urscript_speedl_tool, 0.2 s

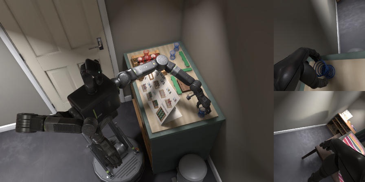R -214 1144 474, 0 100 0, 69 0 -72, 96, tips 15 -12 123, 21 106 124, 4 106 125, -13 107 122, -28 104 102. L 385 1523 970, 0 100 1, -69 -1 72, 61, tips 15 -8 124, 24 -85 126, 6 -85 125, -10 -40 66, -22 -39 60. Base. Camera 1607, -6 79 61, 100 8 0

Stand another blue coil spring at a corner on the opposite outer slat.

speedl(in_tool([0.000, 0.000, 0.000, 0.00, 0.00, 0.00]), a=5) # right
rq_move(0) # right
set_thumb([0.000, 0.000, 0.000]) # right
set_index([0.000, 0.000, 0.000]) # right
set_middle([0.000, 0.000, 0.000]) # right
set_ring([0.000, 0.000, 0.000]) # right
set_little([0.000, 0.000, 0.000]) # right
speedl(in_tool([0.001, 0.002, 0.000, 0.00, 0.00, 0.00]), a=5) # left
rq_move(95) # left
set_thumb([0.000, -0.007, 0.000]) # left
set_index([0.000, 0.000, 0.000]) # left
set_middle([0.000, 0.008, 0.000]) # left
set_ring([0.000, 0.000, 0.000]) # left
set_little([0.000, 0.000, 0.000]) # left
set_base([0.000, 0.000, 0.00])
